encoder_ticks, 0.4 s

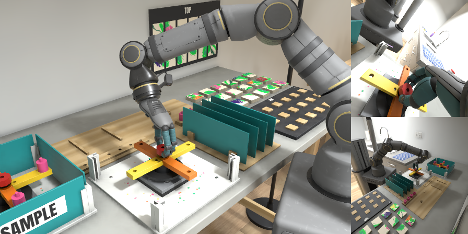R joints 14 42 35 77 7 89 -126, 443 132 83, 0 0 -100, -80 60 0, 24, tips 13 21 104, 20 57 105, 5 58 105. Torso joints 525. Base. Camera 133 714 478, 39 -81 -43, -90 -43 0
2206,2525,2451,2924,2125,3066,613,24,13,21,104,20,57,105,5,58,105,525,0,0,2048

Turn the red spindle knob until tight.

2330,2278,2424,3262,2413,2653,935,9,13,32,102,19,53,104,5,53,104,525,0,0,2048
